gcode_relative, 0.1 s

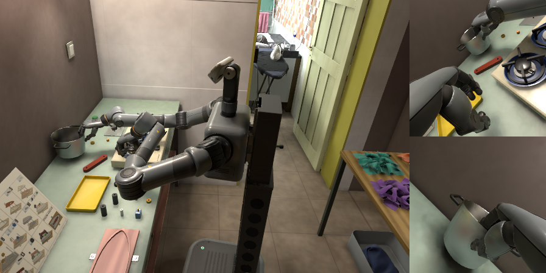R 814 -126 922, 43 21 -88, 79 39 48, 0, tips 16 40 122, 24 53 124, 6 53 124, -13 57 121. L 498 18 970, -1 0 -100, -100 7 1, 43, tips 17 -17 123, 26 -76 125, 6 -76 125, -13 -40 67. Base. Camera -32 1130 1762, 14 -86 -50, -98 -18 4

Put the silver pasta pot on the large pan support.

T1 G91 G1 X-7.5 Y-9.3 Z18.2 A0.2 B-0.2 C0.0 S0.5
T2 G91 G1 X0.0 Y0.0 Z0.0 A0.0 B0.0 C0.0 S42.7
